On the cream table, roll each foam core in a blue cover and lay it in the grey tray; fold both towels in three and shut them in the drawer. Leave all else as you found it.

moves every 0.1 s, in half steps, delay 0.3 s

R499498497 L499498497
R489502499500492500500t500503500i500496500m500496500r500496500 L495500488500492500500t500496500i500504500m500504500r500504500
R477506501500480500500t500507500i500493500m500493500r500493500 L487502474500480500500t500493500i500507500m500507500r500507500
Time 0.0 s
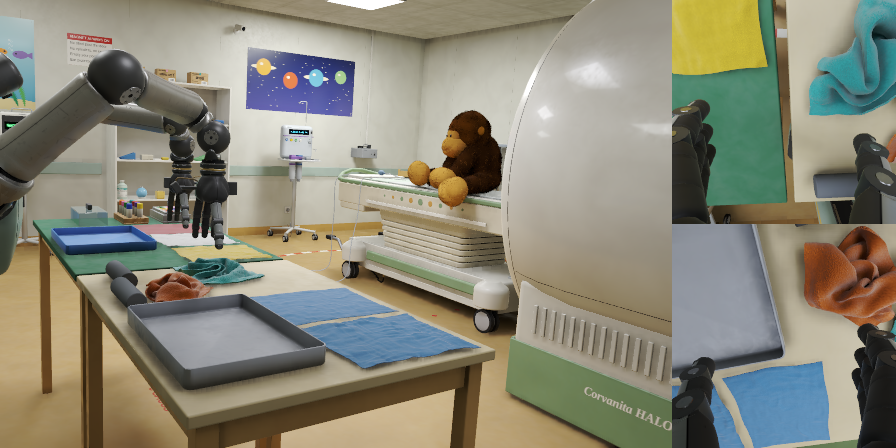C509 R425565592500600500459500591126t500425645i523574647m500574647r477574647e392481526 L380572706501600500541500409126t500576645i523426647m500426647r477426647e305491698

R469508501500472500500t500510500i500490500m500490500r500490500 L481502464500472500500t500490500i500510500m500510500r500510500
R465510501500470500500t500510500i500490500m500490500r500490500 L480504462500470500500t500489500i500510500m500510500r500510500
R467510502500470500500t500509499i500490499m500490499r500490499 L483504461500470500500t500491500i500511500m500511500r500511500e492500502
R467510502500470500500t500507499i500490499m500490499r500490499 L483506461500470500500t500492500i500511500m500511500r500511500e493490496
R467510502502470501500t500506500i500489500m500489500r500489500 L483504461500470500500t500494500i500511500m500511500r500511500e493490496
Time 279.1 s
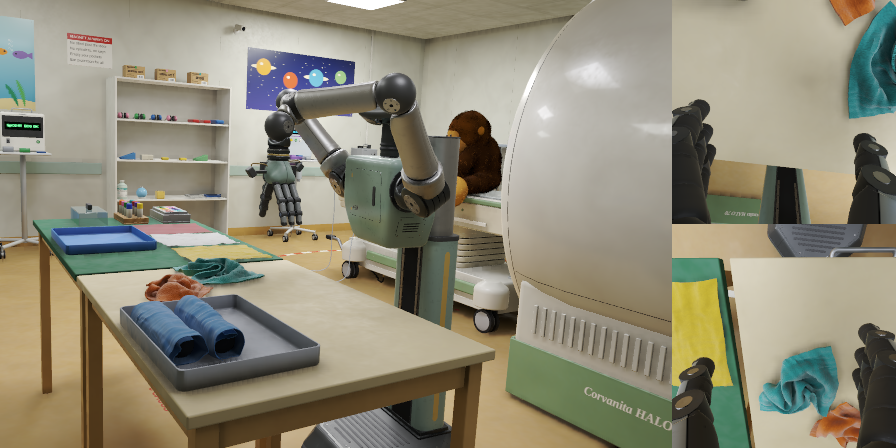C509 R451558716500600501559500419126t500424645i523574647m500574647r477574647e457474792 L459555637500600500441500581126t500576645i523426647m500426647r477426647e533474615

hold
hold
hold
hold
hold
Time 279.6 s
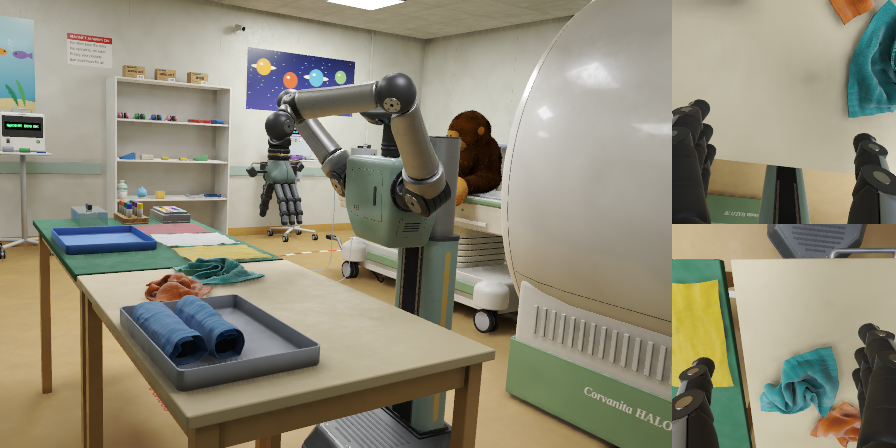C509 R451558717500600500559500419126t500424645i523574647m500574647r477574647e456474792 L459555637500600500441500581126t500576645i523426647m500426647r477426647e532474616

R499510490500498500500t500501500i500499500m500499500r500499500 L485510506500504500500t500499500i500501500m500501500r500501500
R495522476500496500500t500505500i500495500m500496500r500495500 L466522511500506500500t500495500i500505500m500505500r500504500
R492526473500496500500t500508500i500492500m500492500r500492500 L458526513500508500500t500492500i500508500m500508500r500508500
R492526473500496500500t500510500i500490500m500490500r500490500 L458526513500508500500t500490500i500510500m500510500r500510500
R497524473500496500500t500510499i500490499m500490499r500490499 L463524514500508500500t500490500i500510500m500510500r500510500
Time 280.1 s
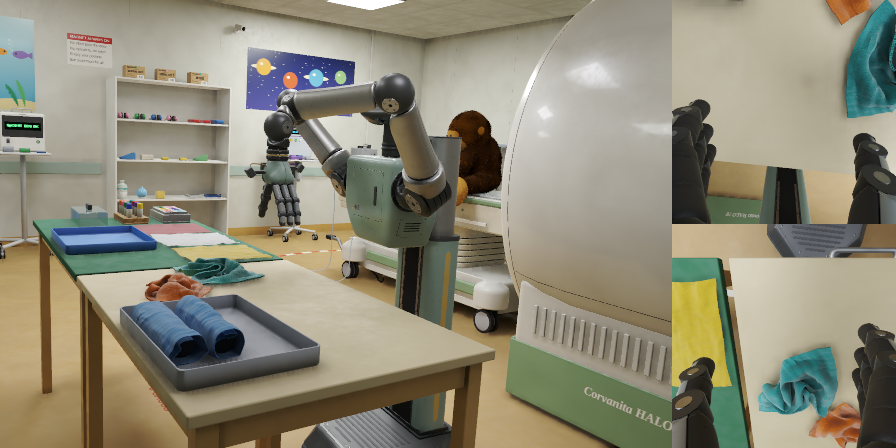C509 R451559716500600500560500420126t500425645i523573647m500573647r477573647e456474791 L457556638500600500443500582126t500575645i523427647m500427647r477427647e531474616

R498522474500496500500t500509499i500490499m500490499r500490499 L464522515499508502500t500492500i500510500m500510500r500510500
R497524473499496502500t500507500i500490500m500490500r500490500 L464524515499508502500t500493499i500510499m500511499r500510499
R494524474497494501500t500506500i500489500m500490500r500489500 L463526514502508501500t500494499i500511500m500511500r500511500
R494524474t500506500i500489500m500489500r500489500 L458524513502508501500t500494499i500511500m500511500r500511500
R494524474500496500500t500507500i500488500m500489500r500488500 L460524514500506500500t500493499i500511500m500511500r500511500
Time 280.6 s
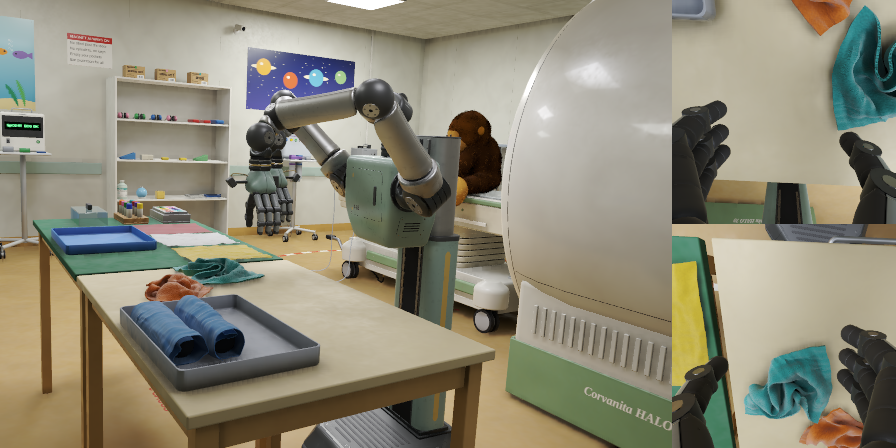C509 R449566708500600501563501422101t500439645i523558646m500557647r477558646e452476782 L446564642500600499449501586102t500562646i523442647m500442647r477442647e519478621

R494524474500496500500t500508500i500489500m500489500r500489500 L463524514499506502500t500492500i500511500m500512500r500511500
R496524475500496500500t500509500i500488500m500488500r500488500 L464524512499508502500t500491500i500512500m500512500r500511500
R497524473499496502500t500510500i500488500m500488500r500488500e493506467 L463524514500508500500t500490500i500512500m500512500r500512500
R495526472500494500500t500510500i500488500m500488500r500488500 L460524514500508500500t500490500i500512500m500512500r500512500
R494524474t500510500i500494500m500490500r500494500 L461524513499508502500t500490500i500510500m500505500r500511500
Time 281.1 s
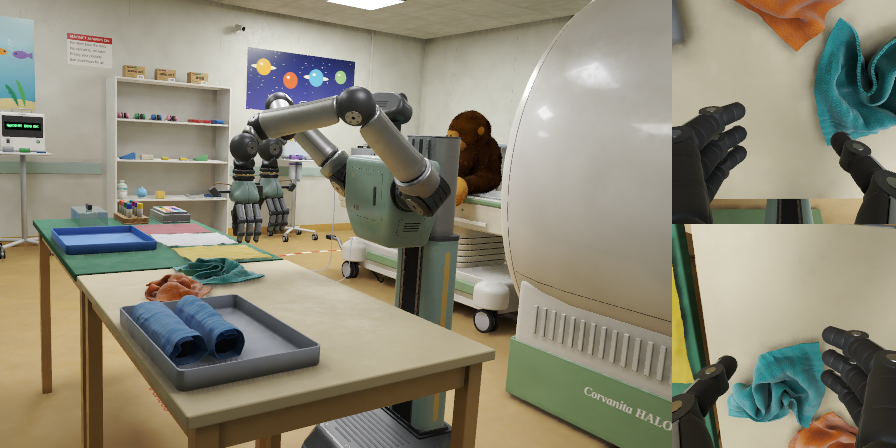C509 R447573701500600501566500425077t500447645i523541647m500542647r477541647e448479773 L434571645500600500455500589076t500553645i523458647m500459647r477458647e509483627

R494524474498496499500t500510500i500495500m500495500r500495500 L463524514501508503500t500490500i500505500m500505500r500505500
R497524473497496501500t500510500i500496500m500496500r500496500 L463524514502508501500t500489500i500504500m500504500r500504500
R497524473499496502500t500511500 L463524514500508500500t500489500i500502500
R494524474499496502500t500501500i500499500r500499500 L463524514499508502500t500499500m500501500
R494524474500494500500t500504499i500497500m500497500r500497500 L463524514499508502500t500496499i500503499m500503499r500503499
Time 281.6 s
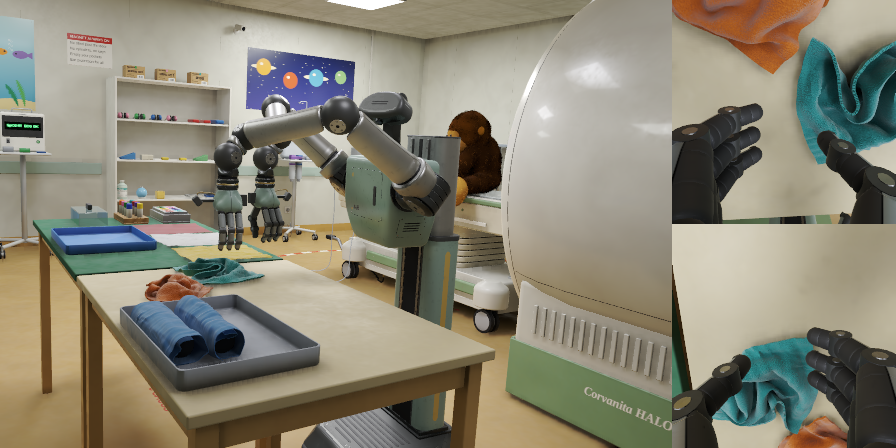C509 R445580693501600500569500428050t500461645i523529647m500528647r477529647e446481764 L423578649500600500462500593050t500539645i523472647m500471647r477472647e499488635

R497522473i500499500m500500499r500499500 L462522511499506502500t500497500i500501500m500501500r500500499e462544536
R497524473500496500500t500506500m500501500 L461524513500506500500t500495500i500499500r500499500e461550540
R494524474500496500500t500505500m500501500r500501500 L464526512500508500500t500498500i500499500r500499500e466548545
R496522475500496500500t500502500i500499500m500499500r500499500 L465522513500508500500t500497499i500501500m500501500r500501500
R499512486t500501500i500501500m500501500r500501500 L479512509t500499500i500499500m500499500r500500501
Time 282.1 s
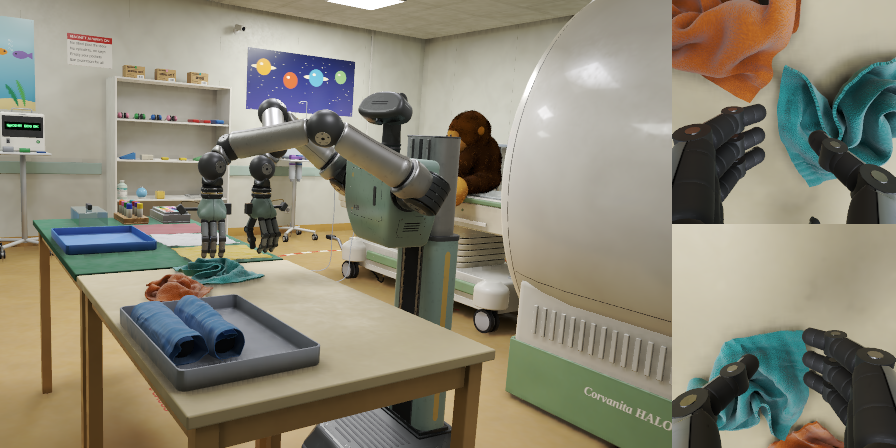C509 R443587685500600500572500431040t500468645i523525647m500525646r477525647e444485755 L412585653500600500469500595039t500532645i523475646m500475646r477475646e490497644

R500502496497498501500t500501500m500501500 Lt500498500i500501500m500501500r500501500
Ri500501500m500501500 Lt500495500i500502500m500502500r500502500
R504498500 Lt500499500i500499500m500499500r500499500
Rt500501500 Li500499500m500499500r500499500
hold
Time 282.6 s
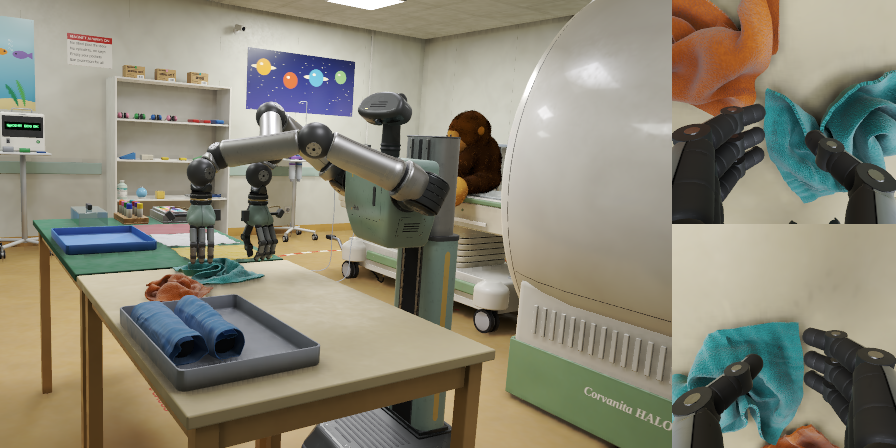C509 R441591681500600500574500433037t500471645i523526647m500526647r477526647e444488750 L406589655501600500473500596036t500529645i523475646m500475647r477475647e484505653

L504500497
hold
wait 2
R498514503t500502500i500499500m500499500r500499500 L515516494t500497500i500502500m500502500r500502500
R494528506t500505499i500497500m500498500r500497500 L525534489e503514458
R493530505500498500500t500501500i500499500m500499500r500499500 L526536487t500499500i500501500m500501500r500501500e504516456
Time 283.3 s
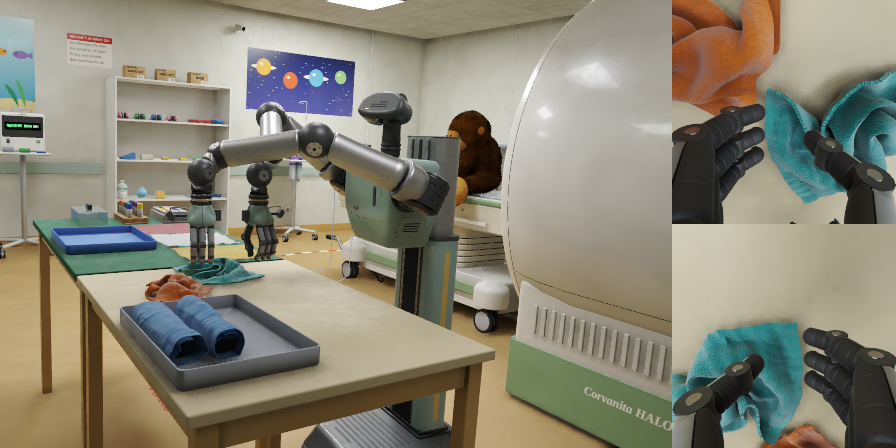C509 R441591681500600500574500433037t500472645i523526647m500526647r477526647e443489750 L406589655501600500473500596036t500528645i523474646m500474647r477474647e484505652

R494528503 L522532489500498500500t500499500r500501500e502516467
R498524503 L514528496t500496499i500502499m500502499r500502499
R501520503 L509526500500498500500t500499500i500501500m500501500r500501500
R502518501 L505522503t500496499i500502500m500502500r500502500
R503518499 L503520504t500501501i500500501m500500501r500500501
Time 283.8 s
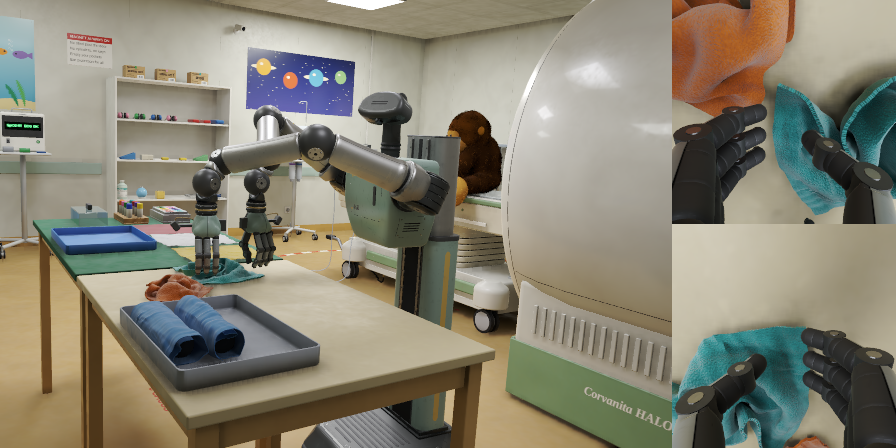C509 R440598682500600500574500433033t500474645i523524647m500525646r477525647e441492750 L410596652500600500472500596032t500526645i523476646m500476646r477476647e485507644

R503514499e501504489 L502514505
R502510501e503502490 L501510507
R502506501e498506495 L500506512t500501500
R502506501 L499504513
R502506501 L500504509
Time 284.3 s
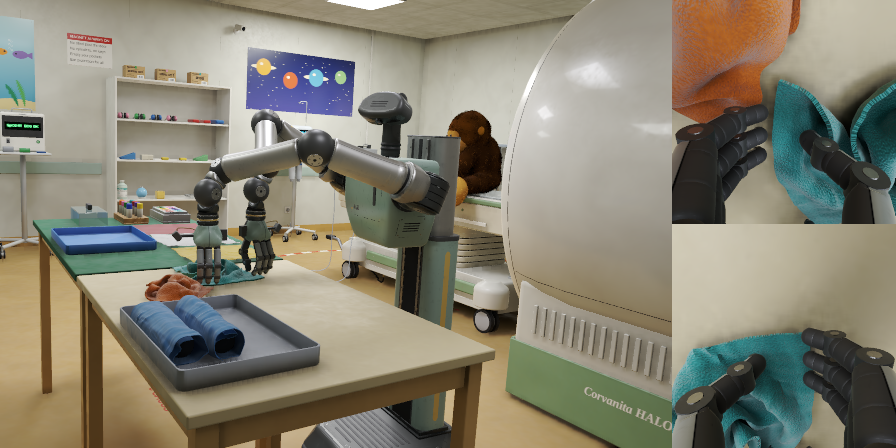C509 R440603682500600500575500433034t500474645i523525647m500525646r477525647e440494748 L411603653501600500471500596030t500524645i523477647m500477647r477477647e484510642

R502506501 L502506505
R503506499 L503506504
R503504499 L502506501
L502506501
R502502501
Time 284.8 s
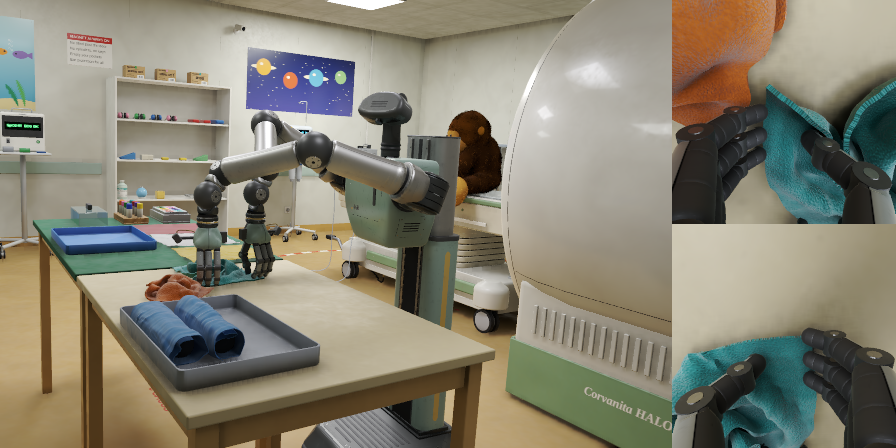C509 R439605683500600500575500433034t500474645i523525647m500525646r477525647e440495748 L410605655500600500471500596031t500525645i523476647m500477647r477476647e484512644

Lm500500499r500500499
Rt500499500
Rt500501500i500498500m500499500r500499500 Lt500500501i500502500m500502500r500503500
R502502501t500505500i500495500m500495500r500495500 Lt500496500i500506499m500504500r500504500
Li500506500
Ri500495500m500495500 Lt500496500i500505500m500504500r500505500
Rt500505500i500495500m500495500r500495500 Lt500496500i500505500m500504500r500505500
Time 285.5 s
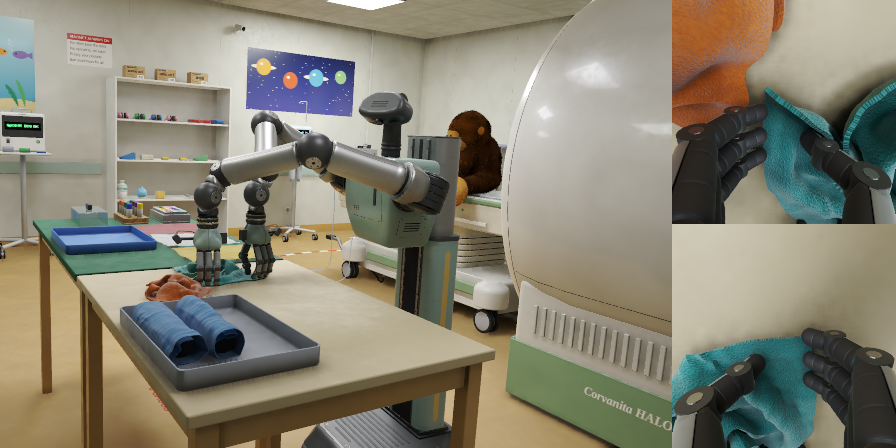C509 R440606682500600500575500433033t500474645i523524647m500525646r477524646e439496748 L410605655500600500471500596029t500524645i523477647m500477646r477478646e483512644

Ri500495500 Lt500496500i500505500m500504500
Rt500505500i500495500m500495500r500496500 Lt500496500i500505500m500504500r500505500
Rt500505500i500495500m500495500r500496500 Lt500496500i500505500m500504500r500505500
Ri500495500r500496500 Lt500496500i500505500m500504500r500505500
Rt500504500i500495500m500495500r500496500 Li500505500m500504500r500505500
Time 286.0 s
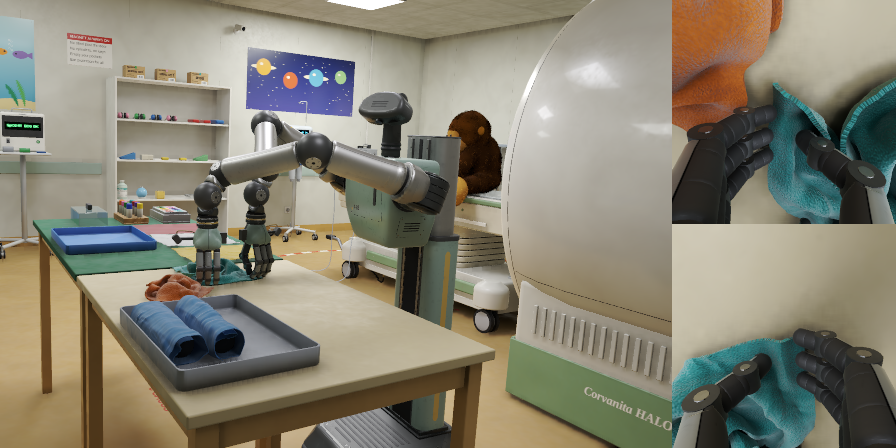C509 R440606682500600499575500433021t500480645i523517647m500518646r477518646e439496748 L410605655500600500472500596019t500520644i523485647m500483646r477484646e483512644

Rt500504500i500495500m500495500r500496500 Lt500496500i500505500m500504500r500505500
Rt500504500i500495500r500496500 Lt500496500i500505500m500504500r500505500
Rt500504500i500495500m500495500r500496500 Lt500501500i500505500m500504500r500505500
Rt500504500i500494500m500495500r500496500 Lt500501500i500505500m500505500r500505500
Rt500505500i500494500m500495500r500496500 Li500506500m500505500r500506500
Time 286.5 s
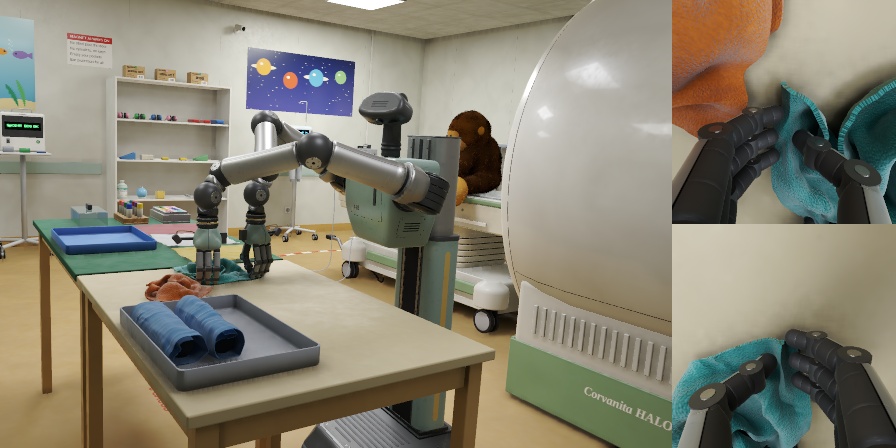C509 R440606682500600499575500433009t500485645i523510647m500511647r477512646e439496748 L410605655500600500472500596011t500517645i523491647m500488646r477491647e483512644

Rt500505500i500494500m500494500r500496500 Lm500505500r500506499
Rt500501499m500493499r500496500 Lm500505500
Rt500501499m500498499r500495500 Lm500505500
Rr500495500 Lm500506500r500503500
Rr500495500 Lm500501499r500501500
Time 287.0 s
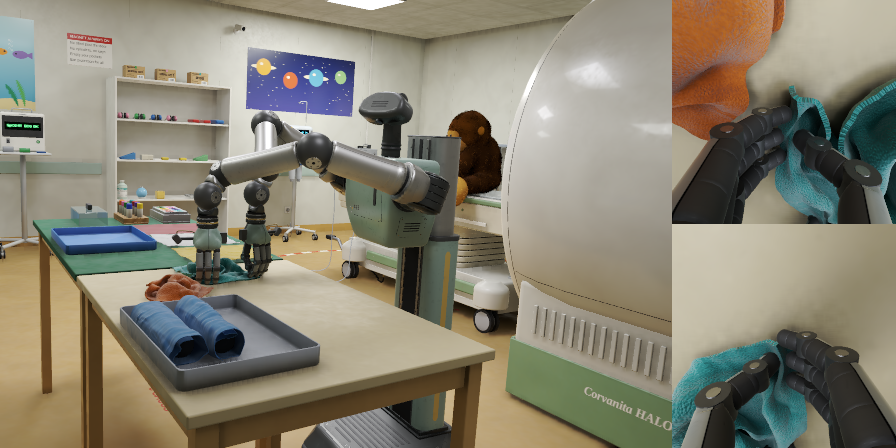C509 R440605682500600500575500433004t500487646i523502647m500509648r477507646e439496748 L410605655500600500471500596007t500517645i523498647m500493647r477497647e483512644

Rt500504498i500497498m500496498r500499499 Lt500494498i500504498m500504498r500503498
Rt500510496i500495497m500493497r500498498 Lt500488496i500507497m500507497r500506497
Rt500515494i500492496m500490496r500495497 Lt500484494i500508496m500509496r500508496
Rt500516493m500489496
Lt500486494
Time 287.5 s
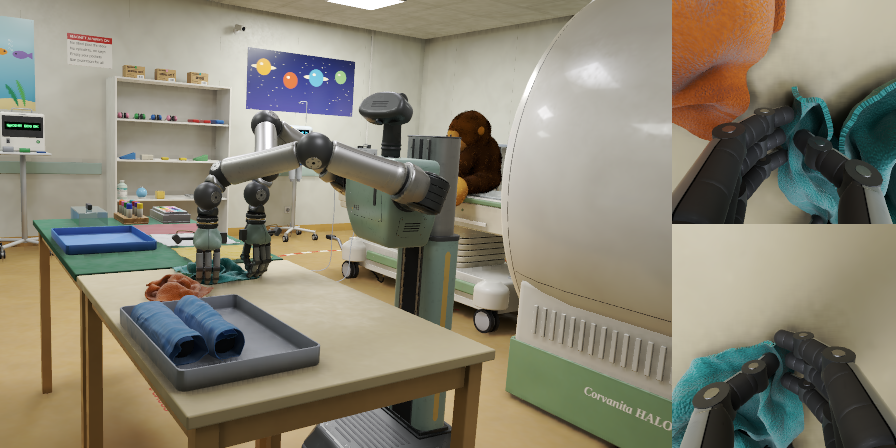C509 R440606682500600499575500433004t500487645i523500647m500508647r477503646e439496748 L410605655500600500471500596005t500517645i523500646m500495647r477499646e483512644

hold
Rr500498499
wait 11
R503492499 L504494500
R503482499 L505484498
R503476499 L505476498
R504472500 L506472501
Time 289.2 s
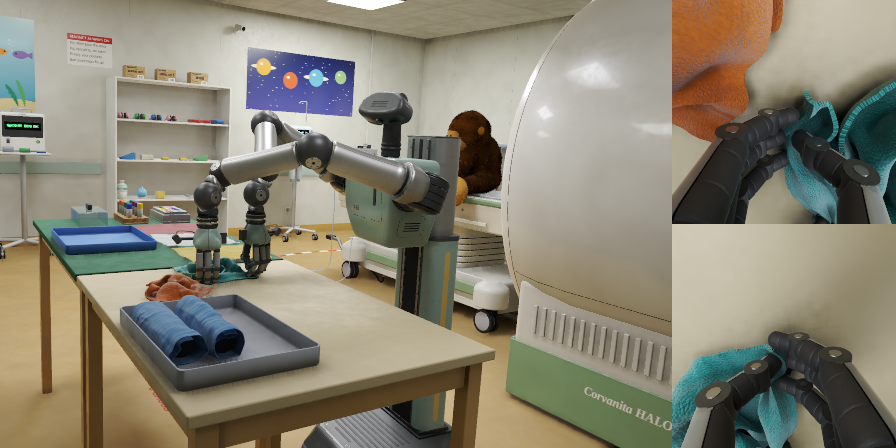C509 R440606682500600500575500433002t500489645i523496645m500509647r477498644e439496748 L410605655500600500471500596003t500516644i523504645m500494647r477502645e483512644

R503472499 L506472501
R502474501 L505474498
hold
R503494499 L503494499
hold
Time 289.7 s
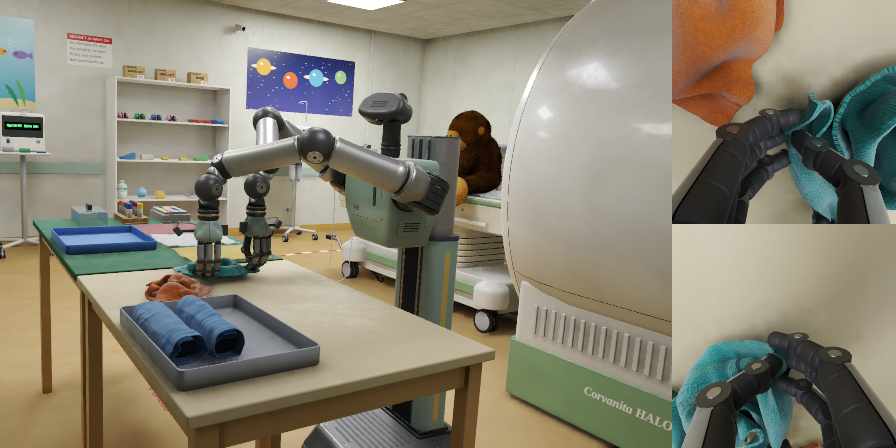C509 R440599682500600500575500433002t500490644i523495644m500509648r477498644e441493749 L410599655500600500472500596003t500515644i523505644m500494647r477503645e485509644

hold
hold
R502490501502498501500 L504490500500488500500
R503480504502496501500 L505480498500476500500
R503474504500496500500 L505474496499472502500
R502472505500496500500 L507472495499472502500
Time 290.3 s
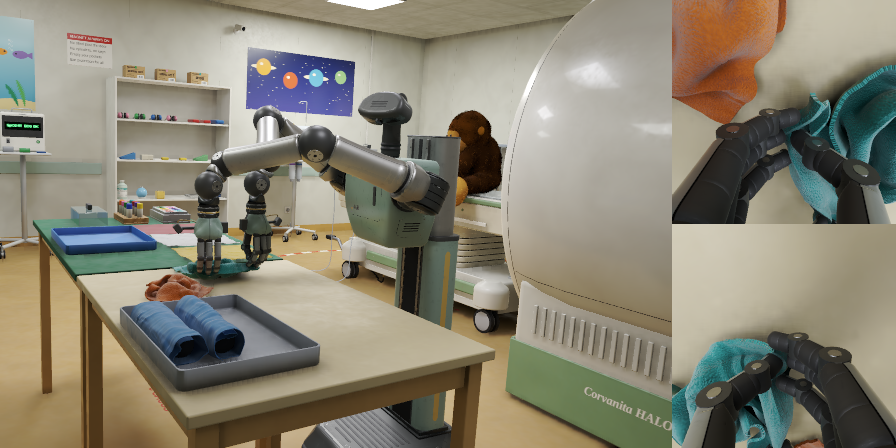C509 R440598682500600500574500433002t500490644i523495644m500509648r477498644e441492750 L411598655500600500472500596003t500515644i523505644m500494647r477503645e485507644

R501470507500496500500 L508470498500472500500
R502468508500496500500e511480509 L509470496501472498500
R502468508500496500500 L509468496500472500500
R502466508500496500500 L509466496500470500500
R501464510500496500500 L512466495498472499500
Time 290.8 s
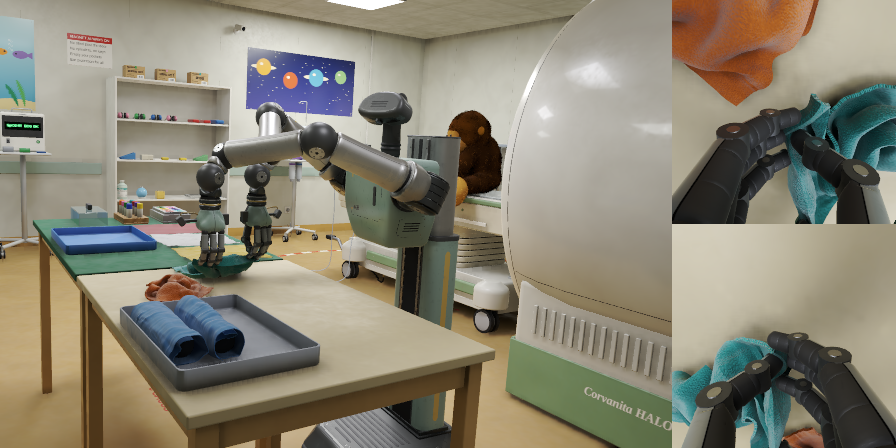C509 R440591683500600500577500436002t500490644i523495644m500509648r477498644e443488752 L411591654500600500449500586003t500515644i523505644m500494647r477503645e486505643

R501462510500496500500 L512464495498472499500e510480508
R501462510502496501500 L512462495500470500500e510478506
R503460511502494501500 L512460495502470501500e511480501
R503460511502486505500 L516460495502474505500e521474482
R503458515504480509500 L521458496504474509500e531470460
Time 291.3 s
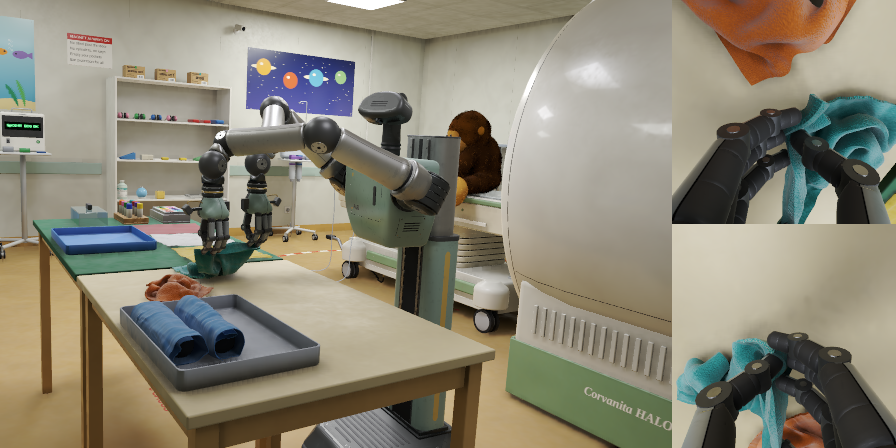C509 R440582685500600500579500439002t500490644i523495644m500509648r477498644e446483756 L414582653500600500428500569003t500515644i523506644m500494647r477503645e489501642

R504454518507476513500 L526452494505474512500e542468450
R504450518507474513500 L532448495505474512500e549464454
R502448522507474513500 L538446498505474512500e550466455
R501446523507474513500 L538444501505474512500
R501448523505474512500 L540446502505474512500
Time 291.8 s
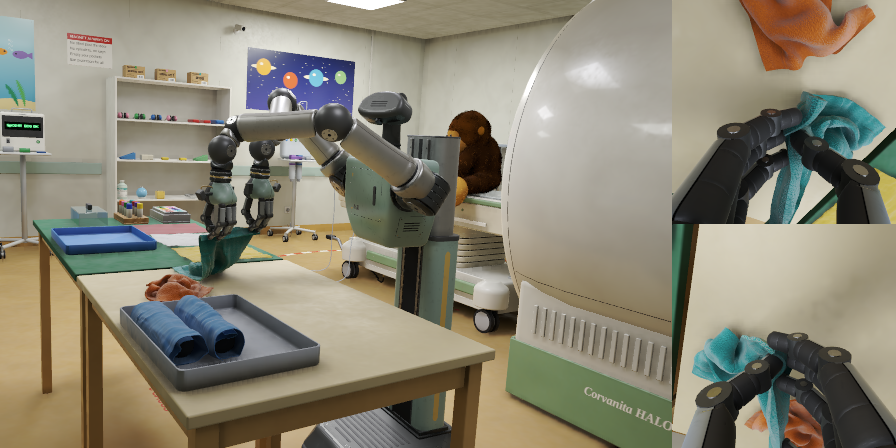C509 R439571689494600502587506451002t500490644i523495644m500509648r477498644e453475759 L418571652494600502413494548003t500515644i523506643m500494647r477502645e497492635

R502448522505474512500 L541446500505474512500e557468468
R503448520507476513500 L542448503505476512500e558466475
R505448519507476513500 L543448505505474512500
R506450517504476514500 L543448505502474513500
R507452516501474514500e516490532 L543450505499474513500e552474488
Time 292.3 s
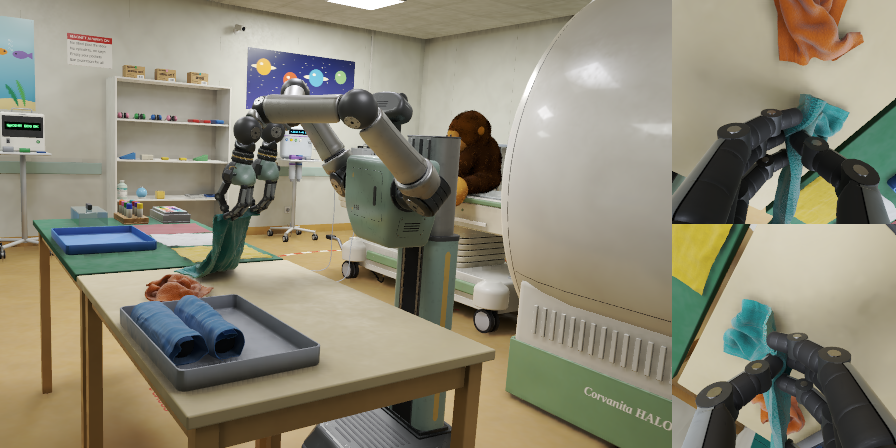C509 R439557694482598503595518475001t500490644i523494644m500509648r477499644e463467764 L428557653482598504405481526003t500515644i523506643m500494647r477502645e512483623

R506452517499474513500 L545452509498474512500e558466498
R506452517499476513500 L549452511498474512500e553470500
R509452517498476515500 L550452512498474512500e548476497
R510454515498476515500 L551454510499474513500e545480498
R510454515499476513500 L552454513499474513500
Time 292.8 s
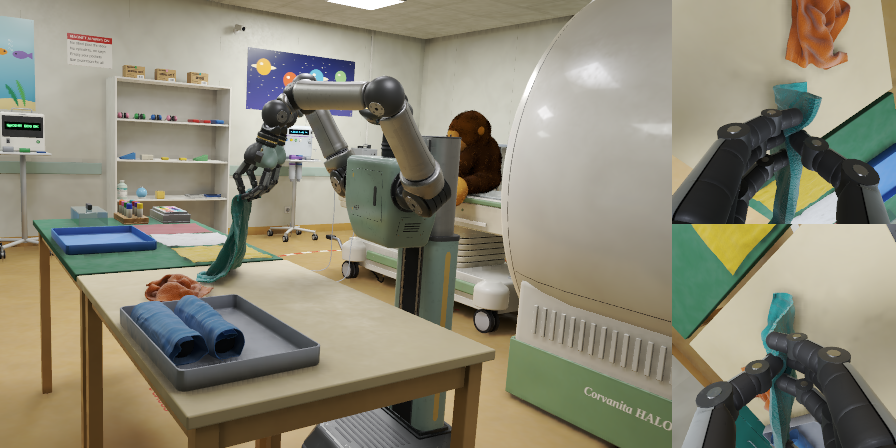C509 R440543697470595499595530498001t500490644i523494644m500509648r477499644e471462772 L439543655469595499405469503003t500514644i523506643m500494647r477502645e527475618

R510454515499476513500 L551454515498474512500e550472514
R512454516499474513500e509502542 L551454515498474512500e556464527
R513454518499476513500e496508539 L552456518498476512500e552470526
R511454517498478512500 L549456518499476511500
R511454517498480512500 L549454518497476510500
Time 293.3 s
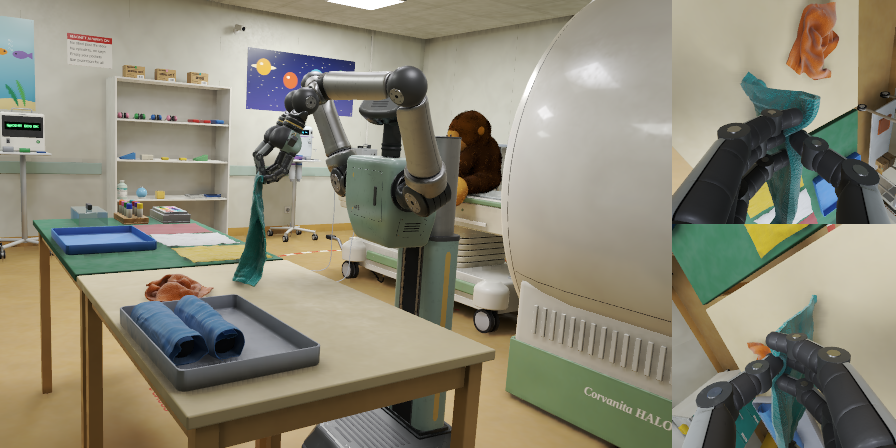C509 R442531700459591489589542519001t500490644i523494644m500509648r477499644e478459782 L452531658458590490412457481002t500514644i523507643m500494647r477502645e540468619

R515454518496480511500 L548454520495478509500
R518454521497482510500e502512542 L549454523495480509500e537474541
R518454521495482509500e491516536 L550454526496480507500t500488495e543472549
R517458519496484507500e490516531 L545458523497482505500e537478548
R510474515e494510519 L529474514498488503500
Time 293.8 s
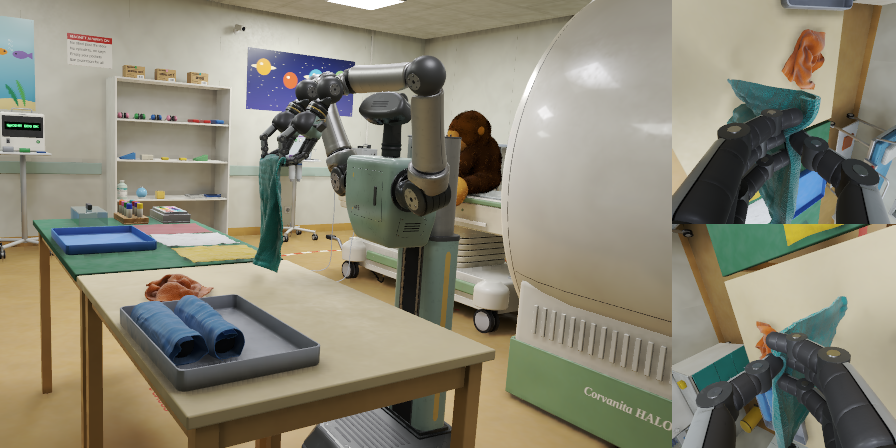C509 R446518703453585477577552536001t500490644i523494644m500509648r477500644e481460794 L464518663452585478423447465002t500514644i523507643m500494647r477501646e552461627

hold
hold
hold
hold
R500498504
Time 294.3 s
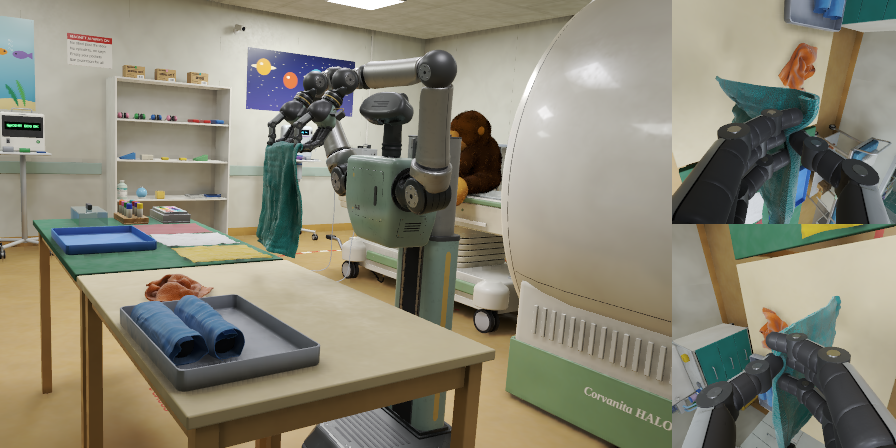C509 R450510706452582470570557543001t500490644i523494644m500509648r477500645e479463800 L473510669451582470430443457002t500514644i523507643m500494647r477501646e559457636

hold
hold
hold
hold
hold
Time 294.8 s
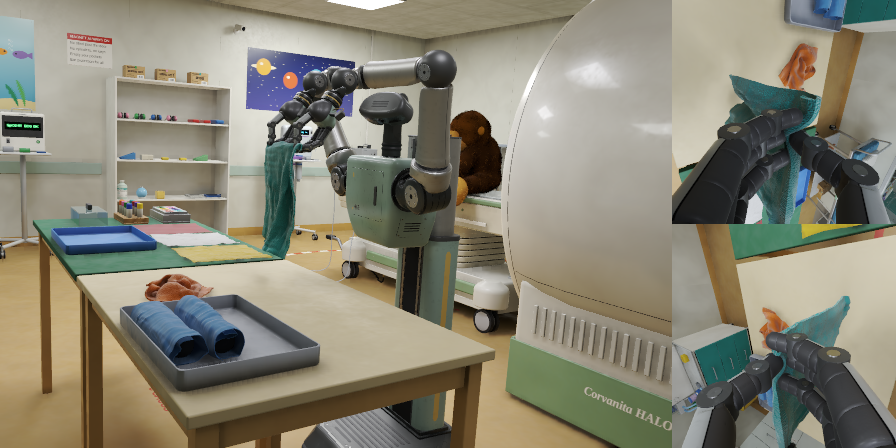C509 R450510706452582470570557543001t500490644i523494644m500509648r477500645e479463800 L472510669451582470430443457002t500514644i523507643m500494647r477501646e559457636

hold
hold
hold
hold
hold
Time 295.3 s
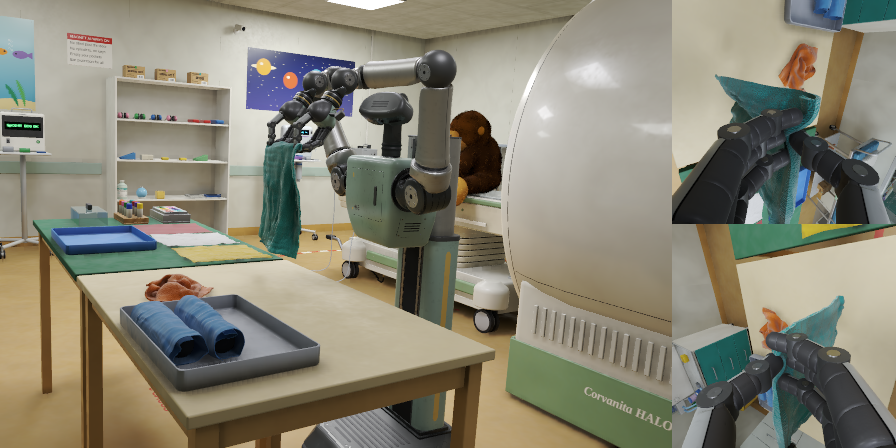C509 R450510706452582470570557543001t500490644i523494644m500509648r477500645e479463800 L472510669451582471430443457002t500514644i523507643m500494647r477501646e559457636

hold
hold
hold
hold
hold
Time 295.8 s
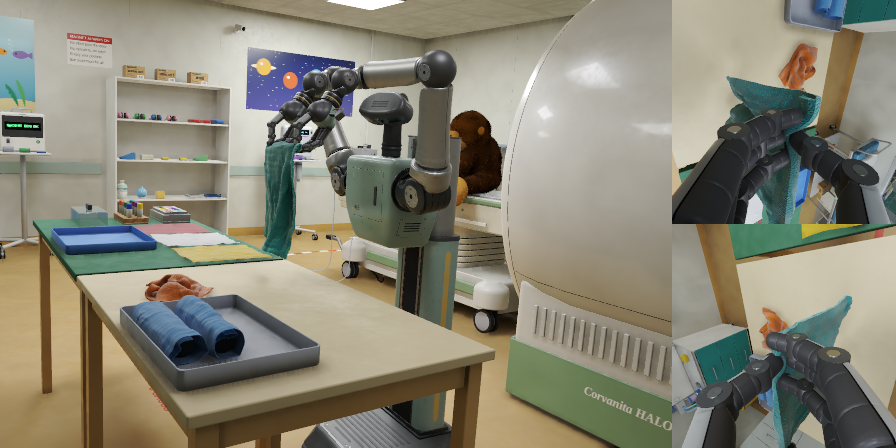C509 R450510706452582470570557543001t500490644i523494644m500509648r477500645e479463800 L472510669451582471430443457002t500514644i523507643m500494647r477501646e559457636

hold
hold
hold
hold
hold
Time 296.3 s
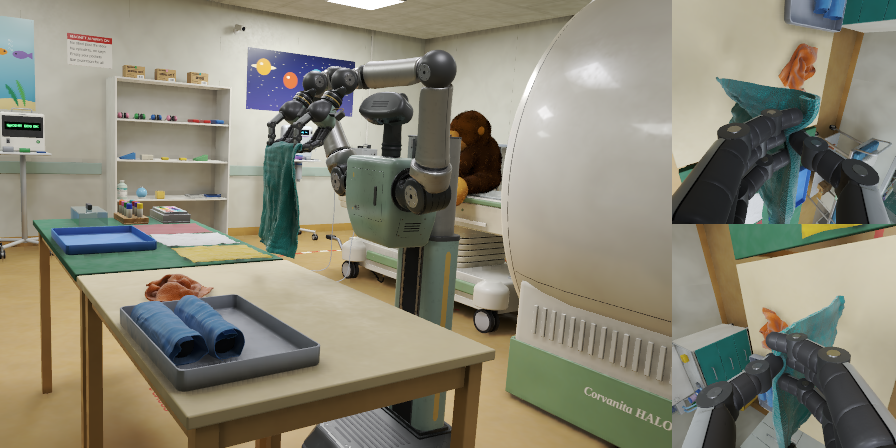C509 R450510706452582470570557543001t500490644i523494644m500509648r477500645e479463800 L472510669451582471430443457002t500514644i523507643m500494647r477501646e559457636

hold
hold
hold
hold
hold
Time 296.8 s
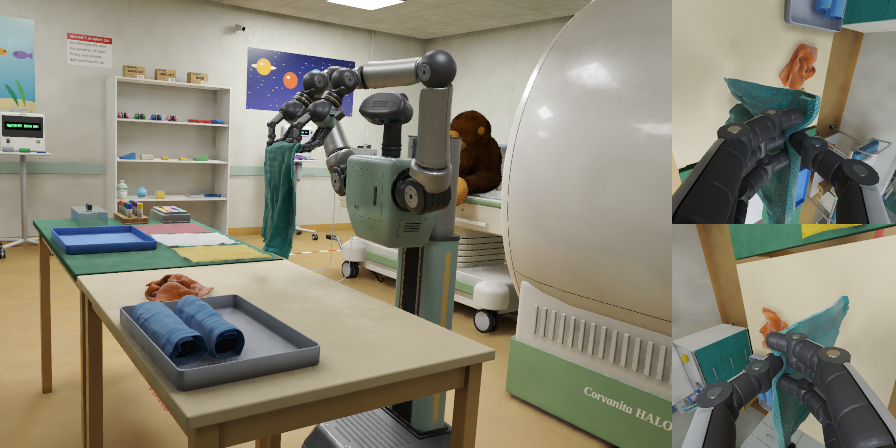C509 R450510706452582470570557543001t500490644i523494644m500509648r477500645e479463800 L472510669451582471430443457002t500514644i523507643m500494647r477501646e559457636

hold
hold
hold
hold
hold
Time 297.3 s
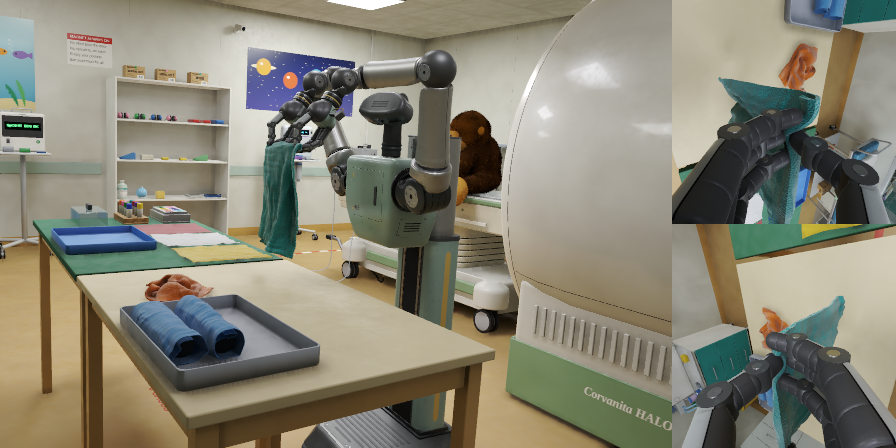C509 R450510706452582470570557543001t500490644i523494644m500509648r477500645e479463800 L472510669451582471430443457002t500514644i523507643m500494647r477501646e559457636

hold
hold
hold
hold
hold
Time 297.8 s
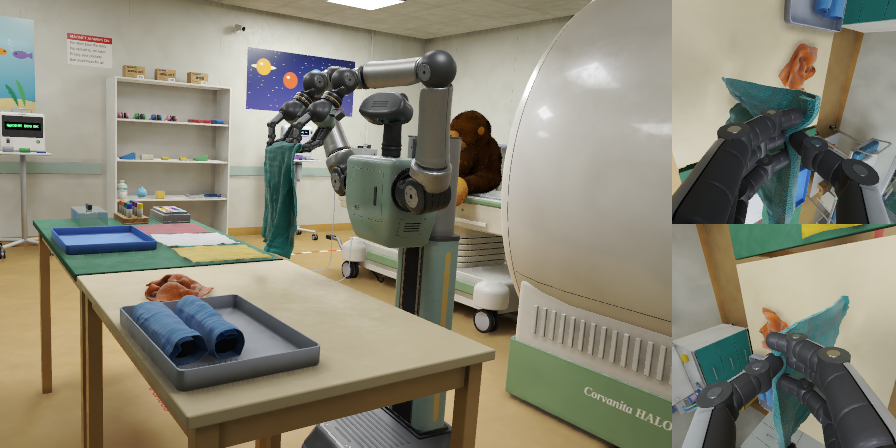C509 R450510706452582470570557543001t500490644i523494644m500509648r477500645e479463800 L472510669451582471430443457002t500514644i523507643m500494647r477501646e559457636

hold
hold
hold
hold
hold
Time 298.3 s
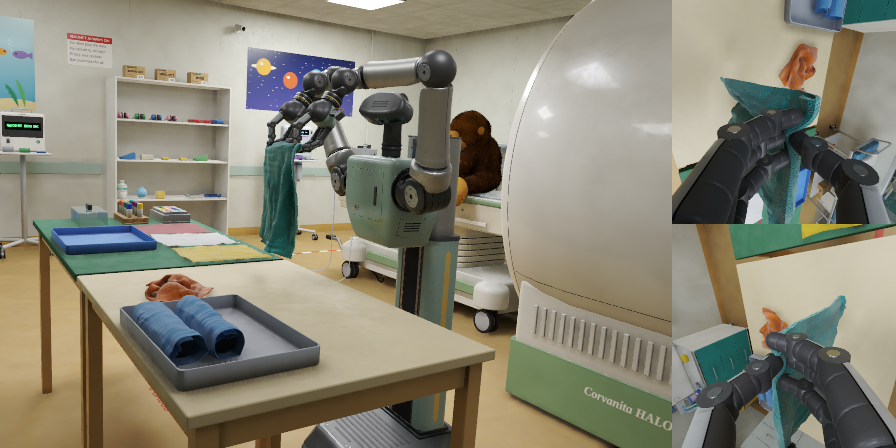C509 R450510706452582470570557543001t500490644i523494644m500509648r477500645e479463800 L472510669451582471430443457002t500514644i523507643m500494647r477501646e559457636

hold
hold
hold
hold
hold
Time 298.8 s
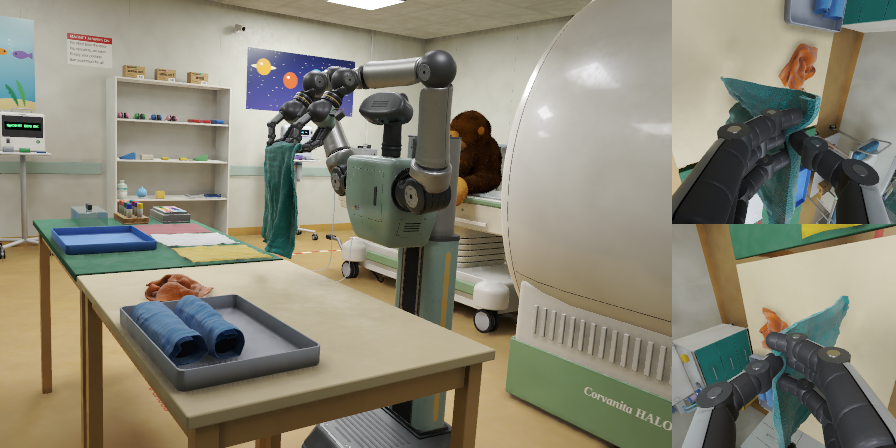C509 R450510706452582470570557543001t500490644i523494644m500509648r477500645e479463800 L472510669451582471430443457002t500514644i523507643m500494647r477501646e559457636

hold
R508510518504500497500 L515508511500500496500
R519518531506500494500 L526518524505500491500
R521522537506502490500 L527522529506500490500
R517522535506502490500 L527522526506500490500
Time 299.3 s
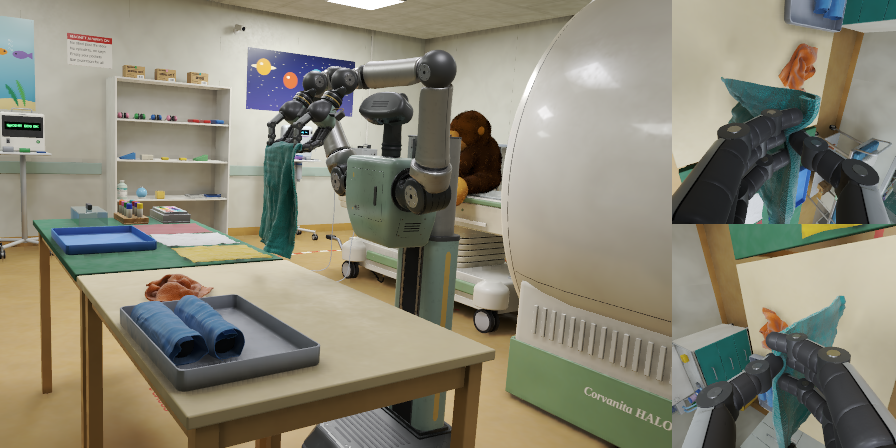C509 R450510706452582470570557543001t500490644i523494644m500509648r477500645e479463800 L472510669451582471430443457002t500514644i523507643m500494647r477501646e559457636

R515524531508502490500 L521524521507498488500
R512524527509502489500 L518524517507498488500
R507524524509502489500 L515524515507500488500
R503522523506502490500 L513524514506500490500
R504524521506502490500 L511524513506500490500
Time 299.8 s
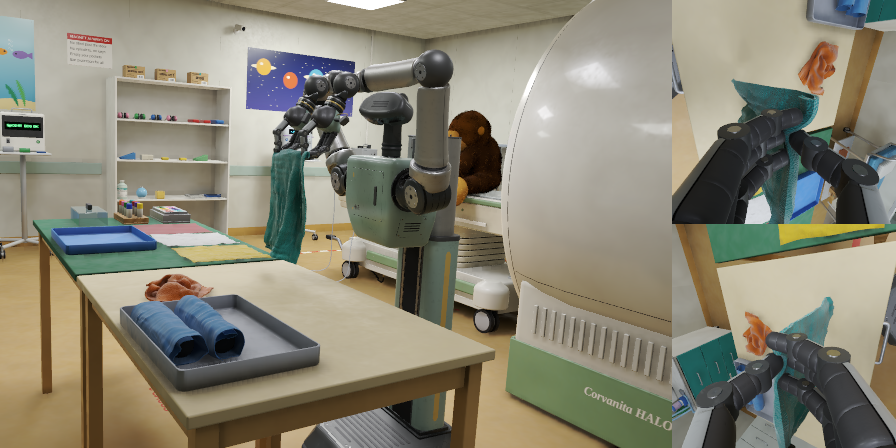C509 R455516714459587474574549546001t500490644i523494644m500509648r477500645e478465805 L478516676458587475425451455002t500514644i523507643m500494647r477501646e557456637

R503524520508502490500 L510524510506500490500
R500524516508502490500 L508524507506498490500
R499524511508502490500 L503524502506498490500
R490522506507502492500r500496498 L497524496505500491500
R482522499506502494500 L489524491505500491500m500510496
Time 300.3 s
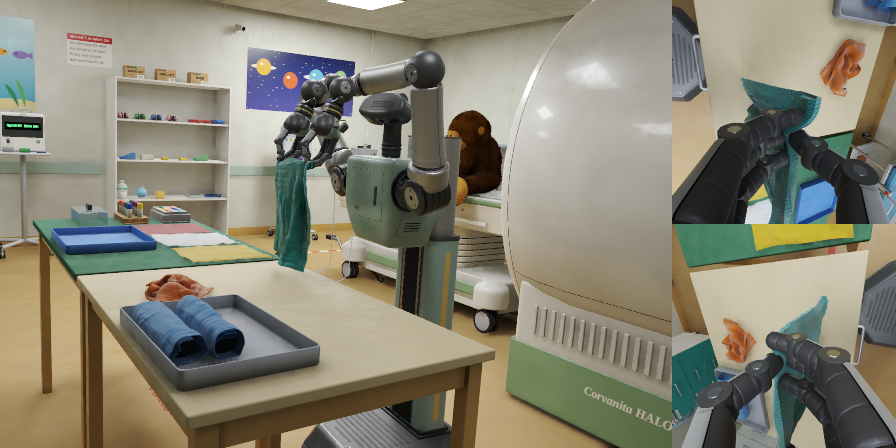C509 R457522719467592479578539549001t500490644i523494644m500509648r477501645e475468807 L480522681467592480421461452002t500514644i523507643m500494647r477501646e552457636

R473524494504502493500 L482524488505500491500
R470524492504502493500 L477524483504500493500e478508490
R467524489506502494500 L474524481504498493500e478510490
R467524486505502496500 L473524478504498493500e475512488
R466526483505502496500 L471528475504500493500e473514487
